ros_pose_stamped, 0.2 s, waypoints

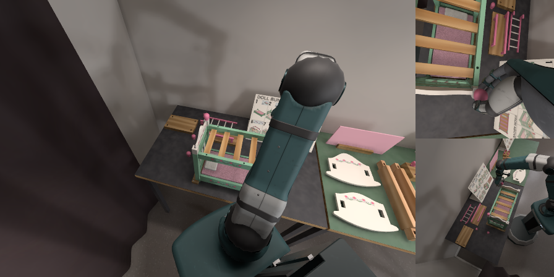R 320 -398 341, -59 -12 -80, 78 18 -60, 23, tips 15 28 124, 22 67 125, 4 67 125. Base. Camera 9 138 895, 57 -29 -77, -45 -89 0
pose: {position: {x: 0.3202, y: -0.3976, z: 0.3407}, orientation: {x: -0.592, y: -0.740, z: 0.246, w: 0.203}}
gripper: {position: 0.0231}
thumb: {thumb_x: 0.0149, thumb_y: 0.0285, thumb_z: 0.1243}
index: {index_x: 0.0217, index_y: 0.0665, index_z: 0.1252}
middle: {middle_x: 0.0038, middle_y: 0.0667, middle_z: 0.1254}
base: {forward: 0.0000, left: 0.0000, turn_left: 0.000}

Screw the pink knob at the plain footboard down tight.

pose: {position: {x: 0.3196, y: -0.3994, z: 0.3407}, orientation: {x: -0.768, y: -0.557, z: 0.187, w: 0.256}}
gripper: {position: 0.0084}
thumb: {thumb_x: 0.0157, thumb_y: 0.0397, thumb_z: 0.1213}
index: {index_x: 0.0211, index_y: 0.0590, index_z: 0.1233}
middle: {middle_x: 0.0047, middle_y: 0.0617, middle_z: 0.1236}
